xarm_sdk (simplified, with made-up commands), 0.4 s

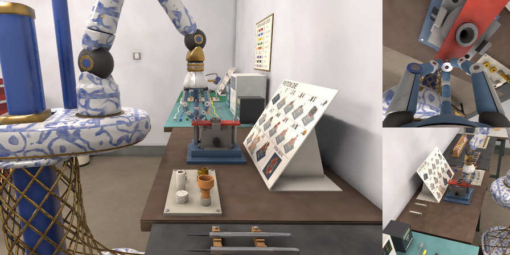R 388 -39 152, 1 -2 -100, -24 -97 2, 19, tips 0 -16 147, 15 9 147, -16 9 147. Base. Camera 156 -967 337, 22 95 -24, 97 -23 -1
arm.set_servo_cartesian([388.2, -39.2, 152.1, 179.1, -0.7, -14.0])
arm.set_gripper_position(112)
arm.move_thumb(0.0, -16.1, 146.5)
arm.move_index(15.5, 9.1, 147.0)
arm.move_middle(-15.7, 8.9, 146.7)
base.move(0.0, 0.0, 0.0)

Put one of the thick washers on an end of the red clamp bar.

arm.set_servo_cartesian([387.9, -39.3, 143.3, 179.1, -0.8, -14.0])
arm.set_gripper_position(25)
arm.move_thumb(0.0, -12.2, 145.1)
arm.move_index(9.0, 5.3, 144.0)
arm.move_middle(-9.8, 6.4, 144.4)
base.move(-0.2, 0.1, 0.0)
